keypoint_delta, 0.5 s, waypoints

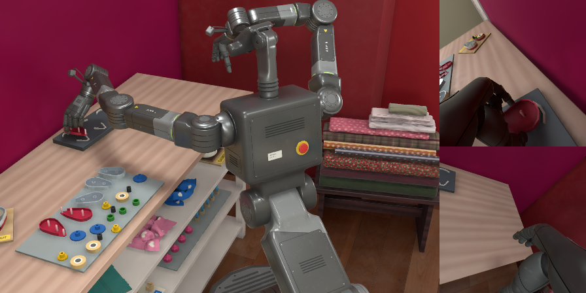R -4 843 2032, 0 100 0, -44 0 90, 96, tips 15 -12 123, 21 106 124, 4 106 125, -13 107 122, -28 104 102. L -574 1062 1954, -18 98 10, 48 0 88, 32, tips 15 -13 124, 15 -76 125, 6 -44 66, -10 -42 59, -21 -41 54. Base. Camera 1941, -1 51 86, 100 1 0

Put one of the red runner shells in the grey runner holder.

R500500499500499500500499500 L500503502489499488505499512t500494500i500505499m500500500r500500501l501500500 B500500500
